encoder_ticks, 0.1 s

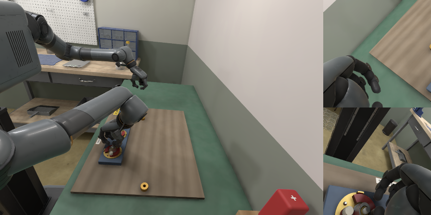R joints 51 39 -64 100 98 -84 -87, 422 -32 40, 2 0 -100, -86 51 -2, 2, tips 18 34 101, 25 62 109, 6 44 75, -13 40 66. L joints -11 58 2 119 56 -60 4, 498 387 109, 0 0 -100, -96 29 0, 5, tips 17 -31 107, 25 -62 109, 6 -43 74, -13 -40 67. Torso joints 743. Base. Camera 558 -513 512, 8 86 -51, 99 -4 10
2628,2491,1320,3183,3165,1095,1063,2,18,34,101,25,62,109,6,44,75,-13,40,66,1926,2713,2071,3402,2684,1368,2096,5,17,-31,107,25,-62,109,6,-43,74,-13,-40,67,743,0,0,2048

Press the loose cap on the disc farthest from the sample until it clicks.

2623,2493,1321,3180,3170,1095,1056,19,18,19,112,26,71,109,6,44,75,-13,40,66,1932,2715,2069,3400,2686,1365,2097,5,17,-31,108,25,-61,109,6,-43,75,-13,-40,67,742,0,0,2048
